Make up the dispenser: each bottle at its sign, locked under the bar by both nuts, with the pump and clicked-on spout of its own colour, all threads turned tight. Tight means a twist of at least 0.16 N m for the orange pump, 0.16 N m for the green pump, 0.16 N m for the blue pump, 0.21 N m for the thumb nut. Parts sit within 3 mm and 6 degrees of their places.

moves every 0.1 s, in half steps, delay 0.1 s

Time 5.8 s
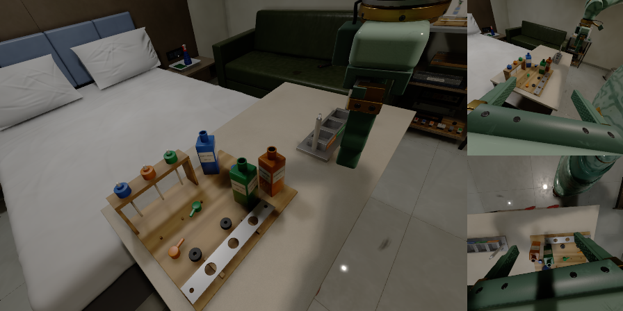C542 R536546310500600500444500417110e603465299 L442530224539535585590506456110e441561130

hold
R500494500 L501492499e489476476
R501480499e503482500 L501480499e477434446
R501466499e503468500 L500466497e473402435
R501462499e501464501 L500464497e479400443
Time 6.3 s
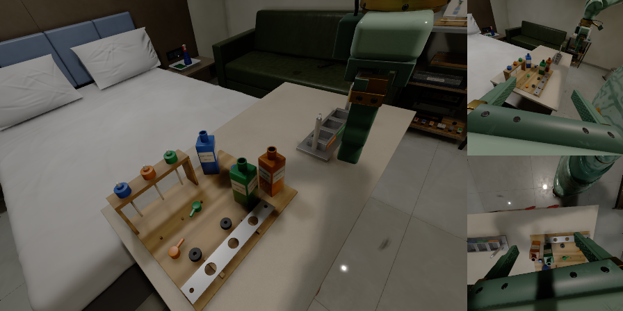C542 R536544310500600500444500417110e603464299 L443527224539535585590506456110e439555125

R500474500e500474503 L499474499e485418457
Le489448471
hold
hold
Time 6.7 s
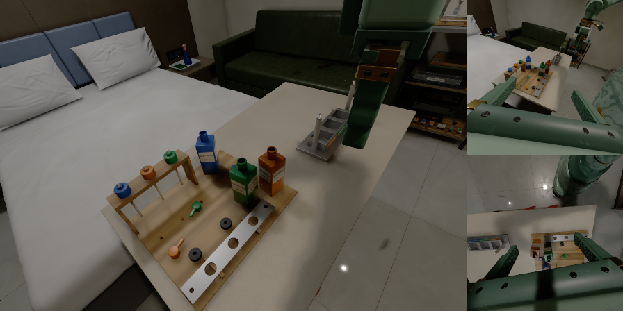C542 R536540310500600500444500417110e603458300 L443523224539535585590506456110e435538115

hold
hold
B500499501
L500500500 B498497506
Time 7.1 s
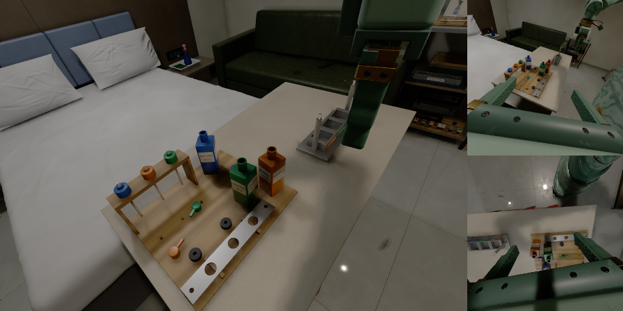C542 R536539310500600500444500417110e603458300 L443522224539535585590506456110e435538116

B494492514
B490487523
B487481532
B484477540
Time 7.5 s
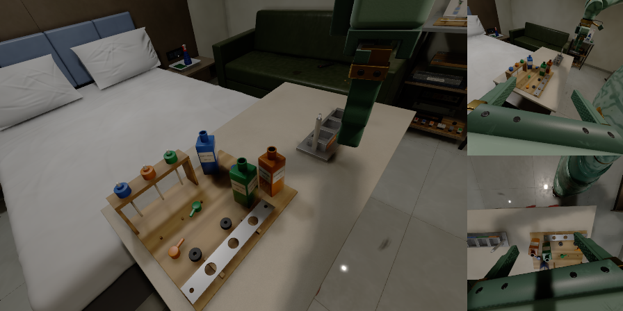C542 R534539311500600500450500414110e602458306 L446522220534535587592506462110e445538112

B481472547
B479469553
B477465559
B476463563
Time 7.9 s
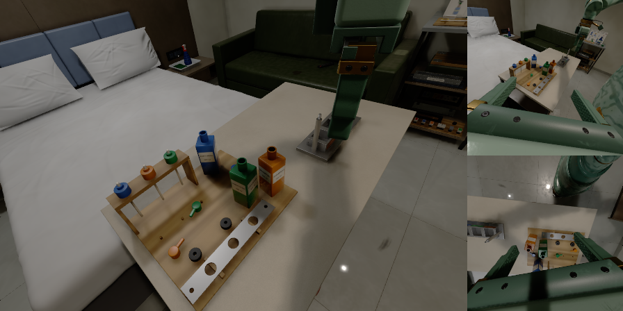C542 R530539316500600500463500407110e597458320 L457522212520535591597506476110e472538105

B475461565
B474461566
B474461567
B475461566
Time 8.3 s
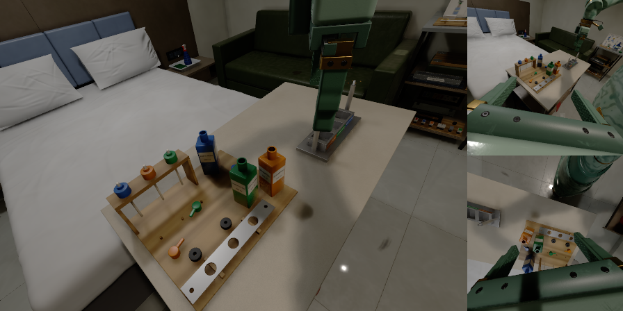C542 R523539320500600500482500402110e589458338 L472522205502535594600506495110e508538102

B475462564
B476465560
B479468555
B481471549
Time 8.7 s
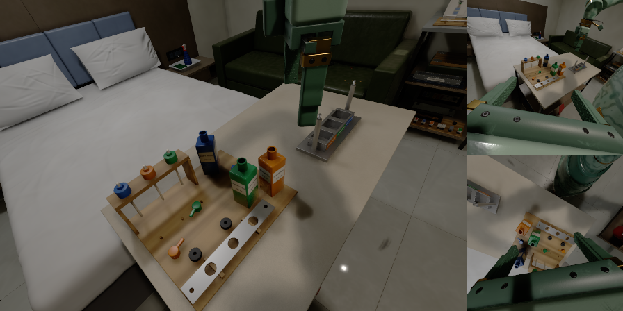C542 R517539323499600500500500400110e578458352 L487522201486535593599506513110e540538106

B483475542
B486480534
B490485526
B493490518
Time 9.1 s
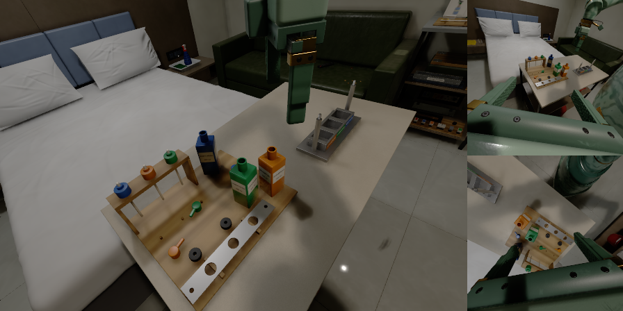C542 R513539325499600500509500400110e572458358 L495522200477535591597506523110e556538110

hold
hold
hold
hold
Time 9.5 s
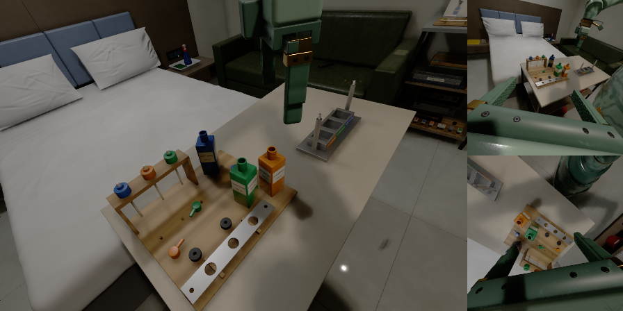C542 R512539325499600500512500401110e570458360 L497522199475535590597506525110e561538111

hold
hold
R500500497
R497500492496504502500
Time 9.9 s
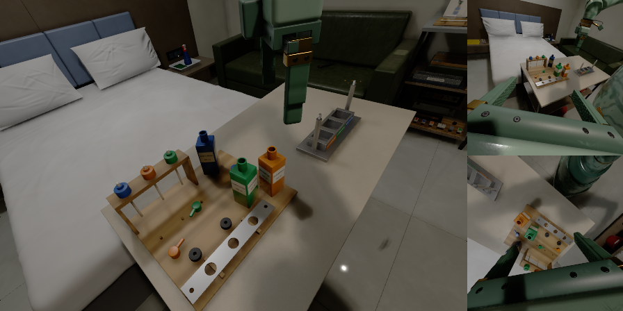C542 R512539325499600500511500401110e570458360 L497522199475535590597506525110e561538111

R494502483489508503500e500506503
R489502474483512504500e499506504
R484502464478516504500e497510506
R477500454471522505500e498516509
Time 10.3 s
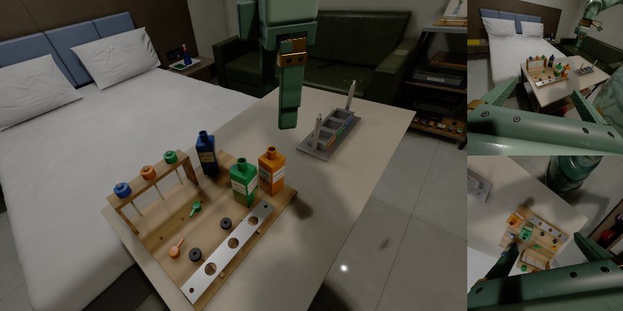C542 R510540319497599489503489401110e569460361 L497522199475535590597506525110e561538111

R471496446463528507500e498520511
R463490439456534506500e496522513
R458484434449540505500e495526514
R448474433445548504500e495530514
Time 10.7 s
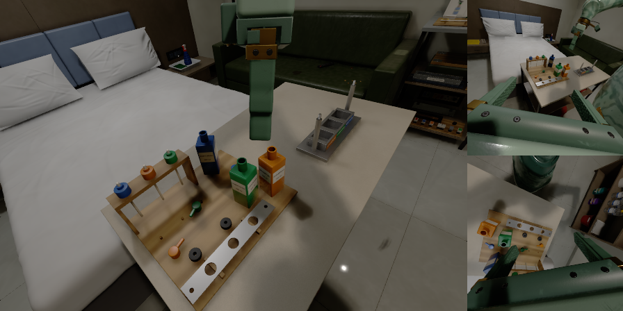C542 R503539309488593466485465408110e568463363 L497522199475535590597506525110e561538111

R436462433439554501500e495532514
R425452442433560499500e492536514
R416444455428566496500e494540516
R405438473423572492500e494542516
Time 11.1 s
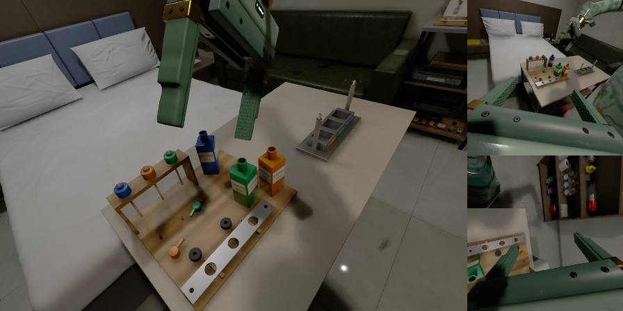C542 R489530296468571437454431444110e567469366 L497522199475535590597506525110e561538111

R398436493419578485500e489546515
R392440520414582481500e488552513
R389450547411586475500
R393468575410590471500
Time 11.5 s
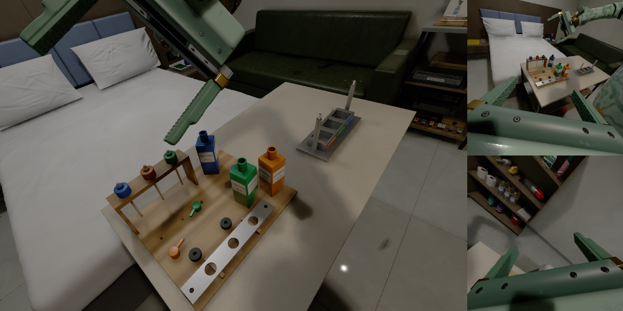C542 R465517299431533435436431533110e564481369 L497522199475535590597506525110e561538111

R401490599408592467500
R414516617411592467500
R430542626414592467500
R450560628421592468500
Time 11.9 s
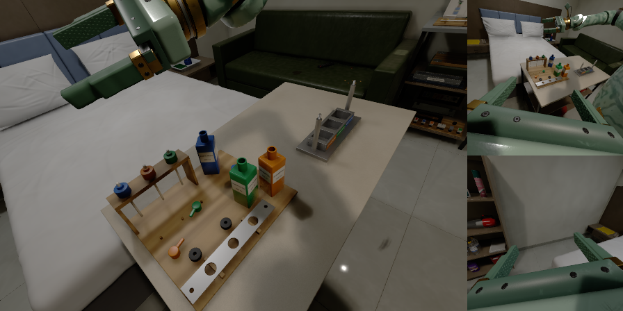C542 R447519322406521473470487595110e561491371 L497522199475535590597506525110e561538111

R471570623429590470500
R490576611441584473500
R507578596451580474500
R520574581459574473500
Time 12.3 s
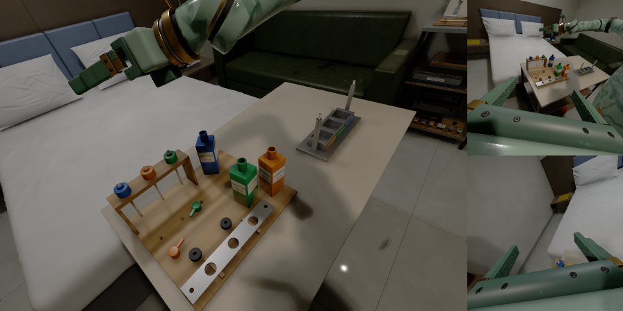C542 R444535345409538518531531590110e557504370 L497522199475535590597506525110e561538111

R530568568468568473500e477552490
R539562555473562473500e473546486
R544556541479556473500e474548484
R548552528483550471500e475550483
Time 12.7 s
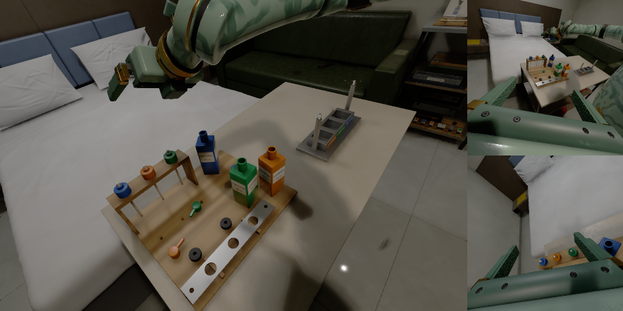C542 R451547356429557542568538563110e553511368 L497522199475535590597506525110e561538111

R549544518486544471500e474546481
R549538509489538471500e475542480
R547532502493532472500e476542478
R542524498496526475500e478536480
